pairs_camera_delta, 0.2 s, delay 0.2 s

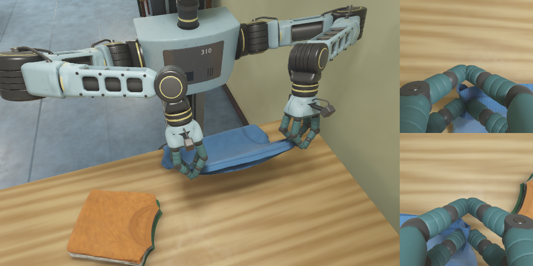R -20 91 560, 18 88 44, -95 27 -15, 0, tips 19 -3 131, 19 6 133, -19 7 132, -19 -7 132. L 274 22 615, 9 90 43, -95 20 -23, 0, tips 19 4 131, 19 -5 133, -19 -8 129, -19 7 128. Base. Camera 1567, 1 -60 -80

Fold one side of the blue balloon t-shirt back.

R: position x=-1 y=-3 z=+2 thumb thumb_x=+0 thumb_y=+27 thumb_z=-19 index index_x=+0 index_y=-42 index_z=-35 middle middle_x=+0 middle_y=-42 middle_z=-34 ring ring_x=+0 ring_y=+42 ring_z=-34 | L: position x=-1 y=-3 z=+2 rotation rx=+0.1 ry=+0.0 rz=+0.0 thumb thumb_x=+0 thumb_y=-27 thumb_z=-19 index index_x=+0 index_y=+41 index_z=-35 middle middle_x=+0 middle_y=+33 middle_z=-23 ring ring_x=+0 ring_y=-31 ring_z=-22 | base forward=+2 left=+0 turn_left=+0.0
